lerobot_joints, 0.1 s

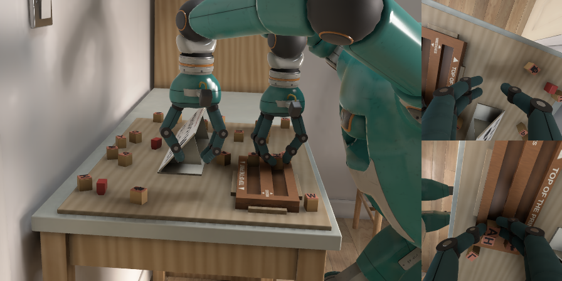R joints 152 32 -95 115 115 -67 96, 326 71 52, 0 -1 -100, 99 17 0, 17, tips 0 -17 145, 12 15 146, -12 19 147. L joints 144 71 -102 106 -68 80 68, 504 170 89, 1 1 -100, 99 13 1, 31, tips 0 24 145, 12 -23 146, -12 -23 147. Torso joints 320. Base. Camera 559 1097 382, -9 -96 -28, -100 8 3
{"right_j1.pos": 151.9, "right_j2.pos": 32.1, "right_j3.pos": -95.5, "right_j4.pos": 114.7, "right_j5.pos": 115.1, "right_j6.pos": -66.9, "right_j7.pos": 96.3, "right_grip.pos": 14, "right_thumb_x.pos": 0.0, "right_thumb_y.pos": -17.5, "right_thumb_z.pos": 145.1, "right_index_x.pos": 11.5, "right_index_y.pos": 15.4, "right_index_z.pos": 145.7, "right_middle_x.pos": -11.5, "right_middle_y.pos": 18.7, "right_middle_z.pos": 146.5, "left_j1.pos": 144.2, "left_j2.pos": 70.5, "left_j3.pos": -101.8, "left_j4.pos": 106.3, "left_j5.pos": -67.8, "left_j6.pos": 80.5, "left_j7.pos": 68.1, "left_grip.pos": 24, "left_thumb_x.pos": 0.0, "left_thumb_y.pos": 24.2, "left_thumb_z.pos": 145.2, "left_index_x.pos": 11.5, "left_index_y.pos": -23.4, "left_index_z.pos": 146.3, "left_middle_x.pos": -11.5, "left_middle_y.pos": -23.4, "left_middle_z.pos": 146.8, "t1.pos": 320.4, "forward.pos": 0.0, "left.pos": 0.0, "turn_left.pos": 0.0}

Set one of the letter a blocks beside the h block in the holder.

{"right_j1.pos": 152.4, "right_j2.pos": 31.6, "right_j3.pos": -95.9, "right_j4.pos": 115.6, "right_j5.pos": 114.4, "right_j6.pos": -66.7, "right_j7.pos": 97.6, "right_grip.pos": 2, "right_thumb_x.pos": 0.0, "right_thumb_y.pos": -15.1, "right_thumb_z.pos": 144.2, "right_index_x.pos": 11.5, "right_index_y.pos": 15.6, "right_index_z.pos": 145.4, "right_middle_x.pos": -11.5, "right_middle_y.pos": 15.2, "right_middle_z.pos": 145.6, "left_j1.pos": 144.2, "left_j2.pos": 70.6, "left_j3.pos": -101.8, "left_j4.pos": 106.4, "left_j5.pos": -67.8, "left_j6.pos": 80.5, "left_j7.pos": 68.2, "left_grip.pos": 24, "left_thumb_x.pos": 0.0, "left_thumb_y.pos": 23.7, "left_thumb_z.pos": 145.5, "left_index_x.pos": 11.5, "left_index_y.pos": -23.5, "left_index_z.pos": 146.2, "left_middle_x.pos": -11.5, "left_middle_y.pos": -23.8, "left_middle_z.pos": 147.0, "t1.pos": 320.3, "forward.pos": -0.1, "left.pos": 0.1, "turn_left.pos": 0.0}
